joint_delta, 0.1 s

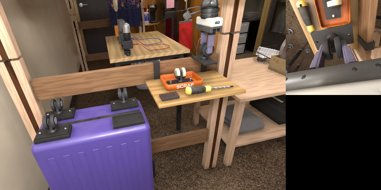R joints 98 104 -91 93 -76 89 -38, 579 -417 887, -1 0 -100, 54 -84 -1, 38. Torso joints 543. Base. Camera 568 364 1101, 32 -82 -48, -94 -32 -7

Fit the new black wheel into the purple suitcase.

R431490503502494503417490
